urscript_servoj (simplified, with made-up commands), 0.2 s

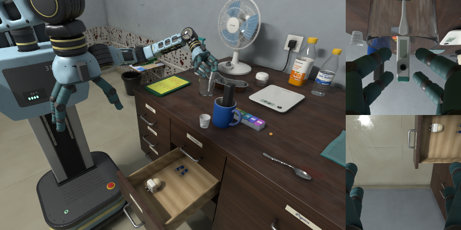R joints 131 -13 -122 37 -35 102 133, 504 36 977, 0 0 -100, 0 100 0, 112, tips 19 -66 131, 19 66 131, -19 66 131, -19 -66 131. L joints 123 124 -94 94 -69 72 48, 363 620 878, 82 -17 -55, 20 98 -1, 29, tips 18 23 131, 19 -22 131, -19 -21 131, -19 21 131. Torso joints 465. Camera 921 -56 1222, -64 53 -56, 63 77 0
right: servoj([2.2881, -0.2195, -2.1365, 0.6384, -0.6076, 1.7747, 2.3184])
right: rq_move(0)
right: set_thumb([0.019, -0.066, 0.131])
right: set_index([0.019, 0.066, 0.131])
right: set_middle([-0.019, 0.066, 0.131])
right: set_ring([-0.019, -0.066, 0.131])
left: servoj([2.1469, 2.1667, -1.6330, 1.6435, -1.2091, 1.2548, 0.8377])
left: rq_move(189)
left: set_thumb([0.018, 0.023, 0.131])
left: set_index([0.019, -0.022, 0.131])
left: set_middle([-0.019, -0.021, 0.131])
left: set_ring([-0.019, 0.021, 0.131])
set_torso([0.465])

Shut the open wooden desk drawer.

left: rq_move(194)
left: set_thumb([0.018, 0.022, 0.131])
left: set_index([0.019, -0.021, 0.131])
left: set_middle([-0.019, -0.022, 0.131])
